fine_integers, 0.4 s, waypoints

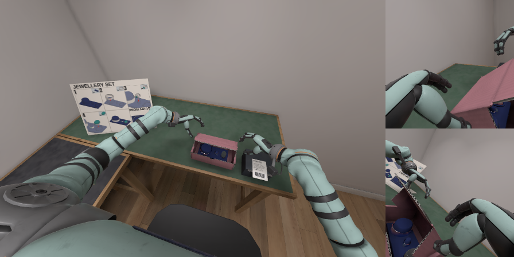R 442 -102 160, 16 53 -83, 77 45 44, 38, tips 13 14 104, 18 64 105, 4 65 105. L 499 121 132, -16 -61 -78, -85 49 -21, 68, tips 13 1 105, 18 -80 106, 3 -80 106. Base. Head 16 47. Camera 87 21 627, 63 19 -75, 27 -96 -1
44243,-10234,15967,-13335,-25891,-8692,3848,1317,1370,10415,1785,6448,10520,358,6507,10508,49851,12086,13239,12183,-22925,6779,6791,1275,84,10475,1793,-7976,10555,293,-7957,10573,0,0,0,2750,8164

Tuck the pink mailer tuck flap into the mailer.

41749,-8152,19828,-17756,-25252,-8300,2570,1269,1935,10416,1784,5639,10521,359,5691,10509,52663,11209,15014,14601,-18461,3823,8060,1277,1022,10365,1792,-8906,10459,345,-8906,10562,-9,1,2,2746,8165
